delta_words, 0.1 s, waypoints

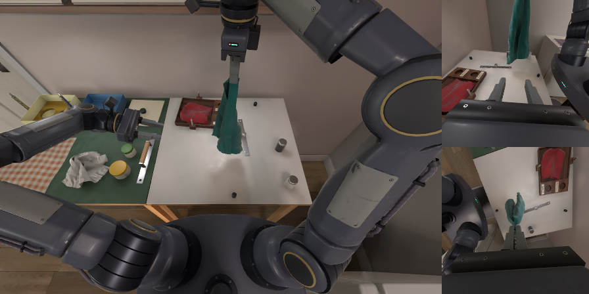R 33 278 386, 0 100 -1, 18 0 98, 2. L -220 504 393, 94 34 0, 0 0 -100, 42. Base. Head 0 57. Camera 718, 0 84 54, 100 0 0

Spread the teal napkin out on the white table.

R left 35 down 2 away 5 ccw 10 close 2 L near 1 tipaway 0 B500500501 E501500
